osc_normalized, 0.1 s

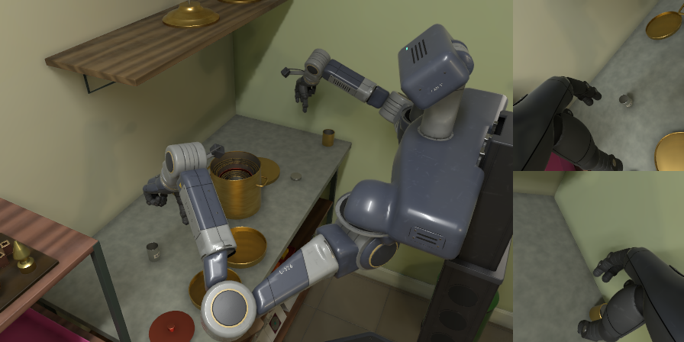R 572 -504 230, 0 -1 -100, 65 -76 0, 65, tips 15 7 124, 24 87 126, 6 87 125, -10 40 66, -22 39 59. L 538 264 289, 0 0 -100, -97 25 0, 87, tips 15 4 125, 24 -98 126, 6 -98 125, -10 -40 66, -21 -39 60. Base. Camera -61 826 970, 44 -69 -58, -85 -53 -1

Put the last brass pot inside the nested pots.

[0.001, 0.002, 0.000, 0.000, 0.000, 0.000, -0.35, 0.000, 0.000, 0.000, 0.000, 0.000, 0.000, 0.000, 0.000, 0.000, 0.000, 0.000, 0.000, 0.000, 0.000, 0.000, 0.001, 0.002, -0.001, 0.000, 0.000, 0.000, -0.82, 0.000, 0.000, 0.000, 0.000, 0.000, 0.000, 0.000, 0.000, 0.000, 0.000, 0.000, 0.000, 0.000, 0.000, 0.000, -0.021, 0.062, -0.055]
